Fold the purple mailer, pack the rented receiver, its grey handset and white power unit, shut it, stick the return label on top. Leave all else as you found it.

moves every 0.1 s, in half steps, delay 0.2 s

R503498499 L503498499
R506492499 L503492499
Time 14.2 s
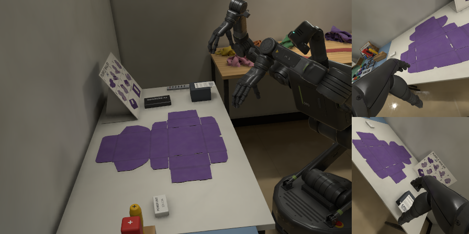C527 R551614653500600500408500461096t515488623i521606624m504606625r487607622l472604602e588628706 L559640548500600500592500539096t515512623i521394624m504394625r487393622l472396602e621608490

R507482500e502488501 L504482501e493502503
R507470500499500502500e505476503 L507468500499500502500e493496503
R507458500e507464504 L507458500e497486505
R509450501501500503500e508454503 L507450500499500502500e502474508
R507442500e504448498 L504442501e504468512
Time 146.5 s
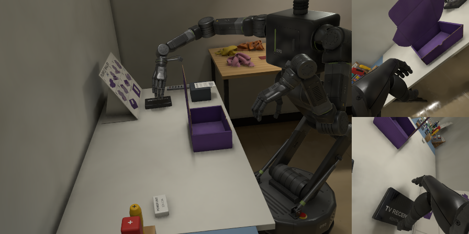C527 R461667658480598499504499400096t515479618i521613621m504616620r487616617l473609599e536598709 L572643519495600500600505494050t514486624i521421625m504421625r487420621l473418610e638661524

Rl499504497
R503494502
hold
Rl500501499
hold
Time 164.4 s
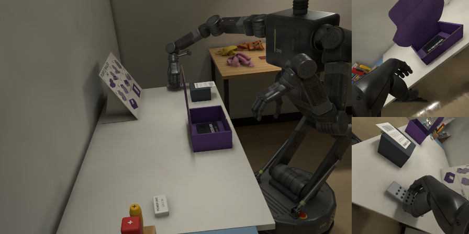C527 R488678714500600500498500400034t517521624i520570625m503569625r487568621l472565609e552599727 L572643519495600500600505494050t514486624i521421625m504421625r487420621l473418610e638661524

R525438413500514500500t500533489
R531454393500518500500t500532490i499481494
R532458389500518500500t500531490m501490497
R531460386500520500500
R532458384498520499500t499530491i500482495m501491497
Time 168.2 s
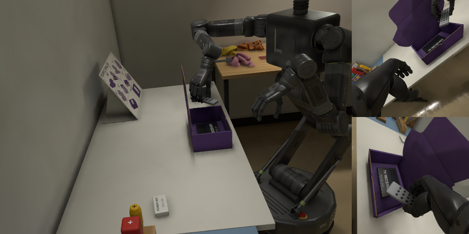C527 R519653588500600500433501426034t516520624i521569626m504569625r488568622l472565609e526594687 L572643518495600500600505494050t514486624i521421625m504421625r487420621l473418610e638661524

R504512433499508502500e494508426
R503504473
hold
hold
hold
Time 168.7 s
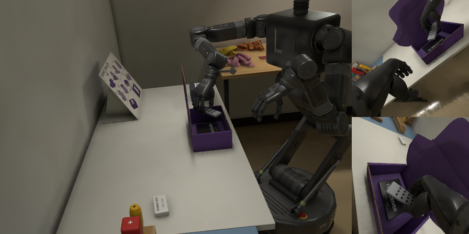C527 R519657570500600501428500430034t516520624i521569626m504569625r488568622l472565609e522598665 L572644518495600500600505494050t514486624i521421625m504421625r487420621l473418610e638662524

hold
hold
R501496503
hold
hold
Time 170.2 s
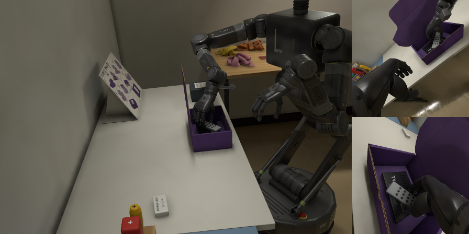C527 R519676570500600500429500430034t516520624i521569626m504569625r488568622l472565609e524608664 L572644518495600500600505494050t514486624i521421625m504421625r487420621l473418610e638661524

hold
Rt499523495i499487497m501493498r500496499
Rt500508499i500495499m500498499r500499500
Rt500499500i500501500m500501500r500501500l500501500
Ri500502500m500502500r500502500l500502500
Rt500499500i500502500m500502500r500502500l500503500
Rt500499500i500503500m500503500r500503500l500503500
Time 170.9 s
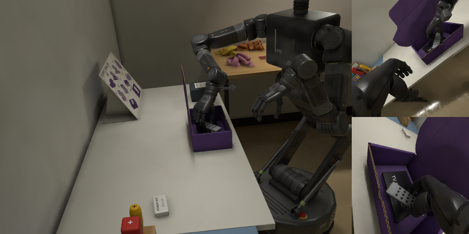C527 R519676570500600500429500430037t516518625i521570626m504570625r488569622l472565609e524609664 L572644518495600500600505494050t514486624i521421625m504421625r487420621l473418610e638661524

Rt500496499i500506500m500505500r500506500l500507500
Rt500495499i500509500m500507500r500508500l500512500
Rt499496500i500509500l500511500
Rt499500500i500508500l500508500
R502492501l500503500
R502458501t500502500
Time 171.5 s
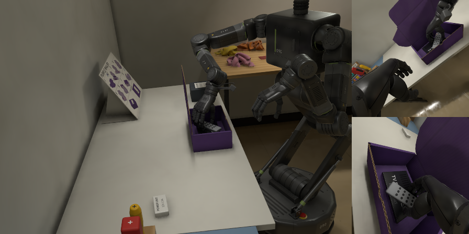C527 R519676571500600500429500430051t515513624i521579625m504578625r488578622l473579609e524609664 L572644518495600500600505494050t514486624i521421625m504421625r487420621l473418610e638662524

R501420503i500499500
R500404514t500501500i500496500e493444522
R502414533500496500500
R499434562499494502500
R498454588499490502500
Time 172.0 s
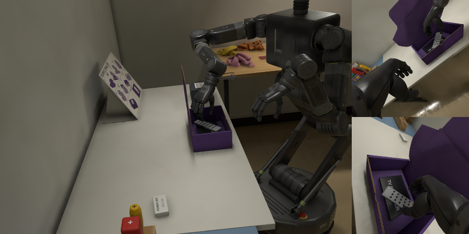C527 R519663572500600500429500430049t515515624i521580625m504578625r488579622l473581609e523603666 L572644518495600500600505494050t514486624i521421625m504421625r487420621l473418610e638661524

R497466604497488501500
R497470604497488501500
R497470604497488501500e539476621
R498470603499488502500
R497470604499488502500
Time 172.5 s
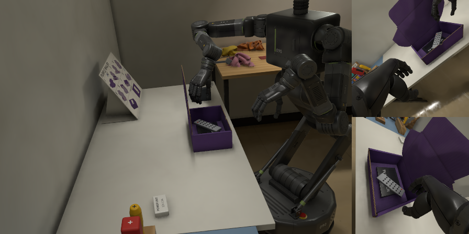C527 R518653594498600498435497424049t515515624i521579625m504578625r488579622l473581609e526596689 L572644518495600500600505494050t514486624i521421625m504421625r487420621l473418610e638661524

R499470605499488502500
R499470605497488501500
R499472598497488501500
R498482564
R499492526
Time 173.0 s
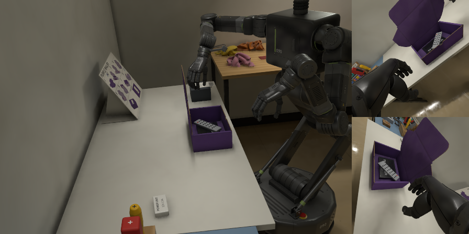C527 R517646619497600496443495418049t515515624i521579625m504578625r488579622l473581609e542592717 L572643518495600500600505494050t514486624i521421625m504421625r487420621l473418610e638661524

hold
hold
R499498497
B501503498
B502511491
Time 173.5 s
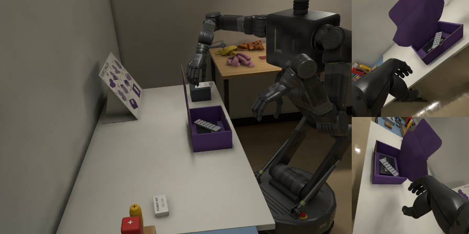C527 R517644625497600495445494417049t515515624i521579625m504578625r488579622l473581609e549592724 L572643518495600500600505494050t514486624i521421625m504421625r487420621l473418610e638661524

B505522480
B509534470
B512545461
B514553454
B516559448
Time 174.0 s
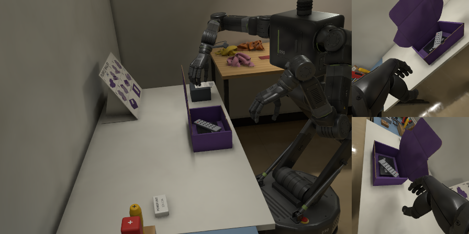C527 R520644623497600495439494421049t515515624i521579625m504578625r488579622l473581609e556592720 L569643513495600500599505488050t514486624i521421625m504421625r487420621l473418610e635662515

B517563445
B518564444
B518563444
B517561446
B515556451
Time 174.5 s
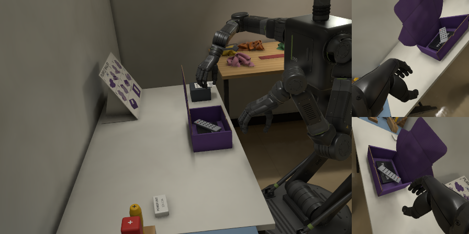C527 R529644611496600496425494434049t515515624i521579625m504578625r488579622l473581609e582592701 L555643494495600502595506469050t514486624i521421625m504421625r487420621l473418610e621661485

B513547458
B510539465
R500500507500500500500 B507528475
R501500506 B504516486
hold
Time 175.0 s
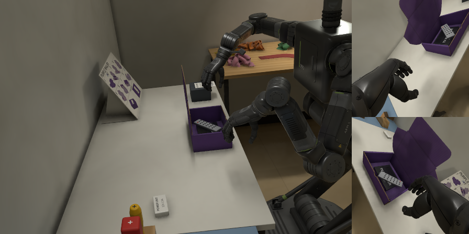C527 R533644600496600497415495447049t515515624i521579625m504578625r488579622l473581609e604592678 L540644480495600503588505454050t514486624i521421625m504421625r487420621l473418610e601661459

hold
hold
hold
hold
hold
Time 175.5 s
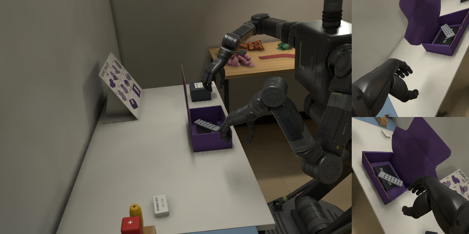C527 R534644601495600497415495448049t515515624i521579625m504578625r488579622l473581609e604592677 L539643481495600502588505453050t514486624i521421625m504421625r487420621l473418610e600661458

hold
hold
hold
L500498500
L498498503502504501500
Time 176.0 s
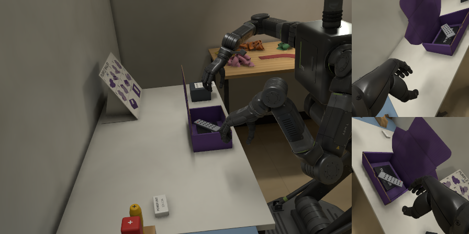C527 R534644601495600497415495448049t515515624i521579625m504578625r488579622l473581609e604592677 L539643481495600502588505453050t514486624i521421625m504421625r487420621l473418610e600661458

L494498508502510504500
L490496515504516505500e499498494
L487496520506520506500e499496490
L485494526508526510500e499494487
L482492534511530512500e499496490
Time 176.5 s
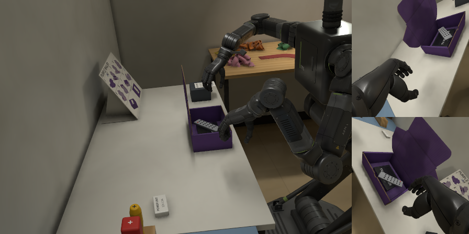C527 R534644601495600497415495448049t515515624i521579625m504578625r488579622l473581609e604592677 L537643483493600505584508446050t514486624i521421625m504421625r487420621l473418610e600661458

L482488538514534514500e498494489
L480484544518536517500e498492489
L482480548522538517500e497492486
L481476550527540521500e498490484
L481470550532538521500e498490484
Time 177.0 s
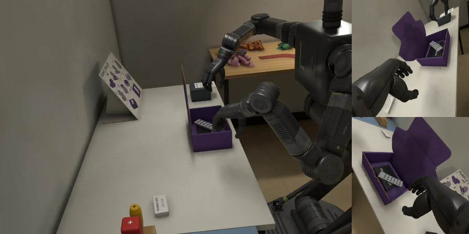C527 R534644601495600497415495448049t515515624i521579625m504578625r488579622l473581609e604592677 L532640494484597521562526426050t514486624i521421625m504421625r487420621l473418610e599659454

L482462548538536523500e498490482
L480456544542532524500e498488482
L475448536548526522500e499488480
L469442528552518523500e497486479
L462438513556510521500e498488477
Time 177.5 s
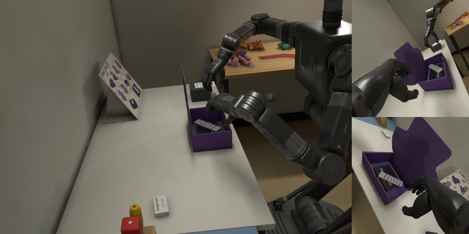C527 R534644601495600497415495448049t515515624i521579625m504578625r488579622l473581609e604592677 L528631506479584550534555424050t514486624i521421625m504421625r487420621l473418610e598657450

L452436496558500517500e498486477
L438436478560490511500e499484480
L424442459560480507500e500482478
L412452438557468502500e500484478
L402466417554458495500e501484477
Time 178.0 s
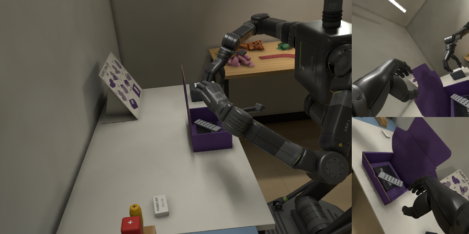C527 R534644601495600497415495448049t515515624i521579625m504578625r488579622l473581609e604592677 L513613507468543584522590462050t514486624i521421625m504421625r487420621l473418610e597652444

L405474397553454490500e505488479
L419478380552456487500e510492482
L431484367552456484500e514496486
L438498359549454480500e516496487
L444516358548456475500e516498487
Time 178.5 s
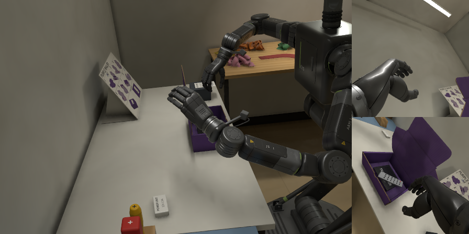C527 R534644600496600497415495448049t515515624i521579625m504578625r488579622l473581609e604592677 L493606485443513581534594509050t514486624i521421625m504421625r487420621l473418610e598649440

L432534382538458468500e499492490
L407548442517462461500e469476496
L389558500496468452500e441460501
L392572528482474444500e431450502
L411580532473480443500e436448502
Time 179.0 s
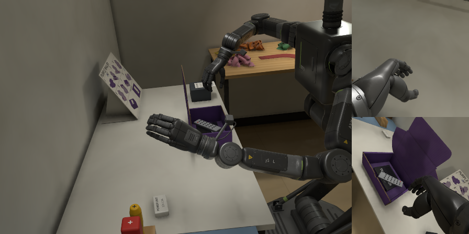C527 R534644600495600497415495448049t515515624i521579625m504578625r488579622l473581609e604592677 L470615460420515558548574547050t514486624i521421625m504421625r487420621l473418610e594644437

L433586527466486439500e441444501
L456584519464490439500e447442500
L476580510461494440500e452440499
L492574502460498442500e458442501
L506564492460502444500e464442500
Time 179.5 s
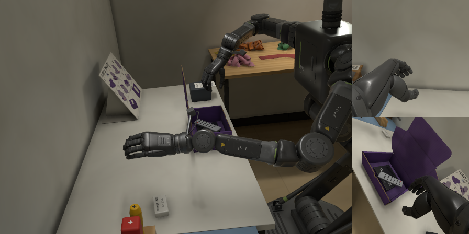C527 R534644600496600497415495448049t515515624i521579625m504578625r488579622l473581609e604592677 L455636464431561540573557539050t514486624i521421625m504421625r487420621l473418610e583634437

L517556485465504448500e469446499
L526544479468506452500e472448498
L530534477472506455500e478452500
L533524476475508459500e480456501
L533518476479508464500e484462502
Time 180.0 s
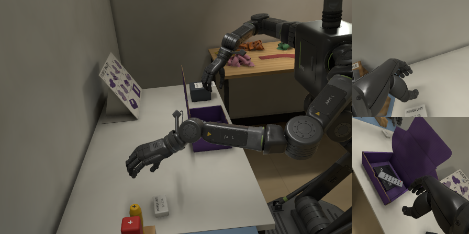C527 R534644600496600497415495448049t515515624i521579625m504578625r488579622l473581609e604592677 L459652460467593517593529523050t514486624i521421625m504421625r487420621l473418610e574620437

L532512478482506469500e487468501
L529506479486504474500e490472501
L524502482490504479500e492478502
L519500486493504486500e496482499
L513498492496502492500
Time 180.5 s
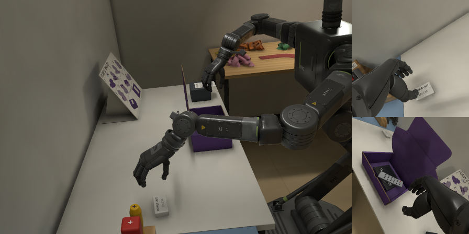C527 R534644600496600497415495448049t515515624i521579625m504578625r488579622l473581609e604592677 L467657454494600503599505516050t514486624i521421625m504421625r487420621l473418610e571611437

L508498496496502495500
hold
hold
hold
hold
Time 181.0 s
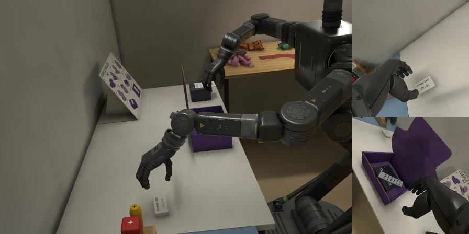C527 R534644600495600497415495448049t515515624i521579625m504578625r488579622l473581609e604592677 L469657452500600500599500514050t514486624i521421625m504421625r487420621l473418610e570609437

L503502499i500499500r500499500
L503528499t501506500i500494500m500494500r500494500l499494500
L501558498t501509500i500491500m500491500r500491500l500494500
L500578500502498501500
L500578500l500497499
L503570499
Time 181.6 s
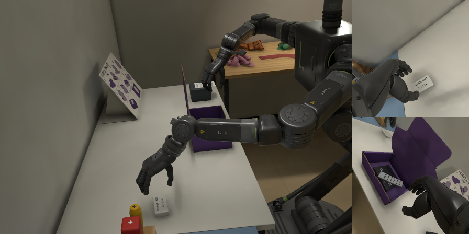C527 R534644600495600497415495448049t515515624i521579625m504578625r488579622l473581609e604592677 L469664453500600500599500514062t515492624i521414625m504414625r487414621l473412610e570611438

L503560499
L503552499
L501546498
L500528500
L503512499
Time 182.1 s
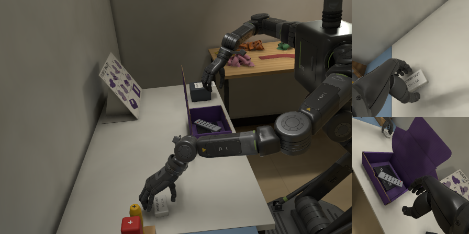C527 R534644600495600497415495448049t515515624i521579625m504578625r488579622l473581609e604592677 L469680453500600501599500514067t515495624i521412625m504412625r487411621l473411609e570619441

hold
L503498499
hold
Lt500492500i500506500m500506500r500506500l500504500
Lt500486500i500511500m500511500r500512500l500509500
Lt500486500i500512500m500512500r500512500l500509500
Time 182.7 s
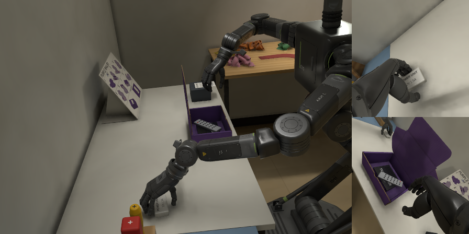C527 R534644600495600497415495448049t515515624i521579625m504578625r488579622l473581609e604592677 L469683453500600500599500514067t515495624i521412625m504412625r487411621l473411609e570621443

Lt500488500i500512500m500512500r500512500
Lt500495500i500503500m500501500r500505500l499504499
Lt501481496i500509498m500502499
Lt502467490i499515496m500505498r501504499
Lt503464488i499518496m500508498
